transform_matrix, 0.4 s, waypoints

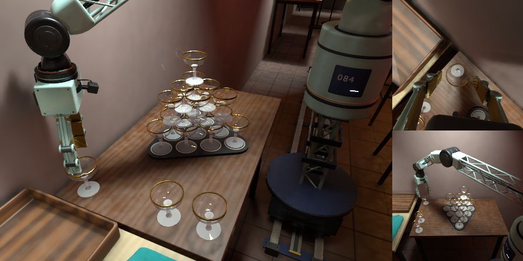R 853 -715 149, 3 -5 -100, -82 -57 0, 106. Base. Camera 1268 -163 647, -75 -33 -57, -40 92 0
matrix: 0.569 -0.822 0.029 0.853 -0.820 -0.570 -0.046 -0.715 0.055 0.003 -0.999 0.149; gripper: 0.106
base: 0.000 0.000 0.000

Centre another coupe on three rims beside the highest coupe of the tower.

matrix: 0.569 -0.821 0.045 0.854 -0.819 -0.571 -0.056 -0.717 0.072 -0.005 -0.997 0.102
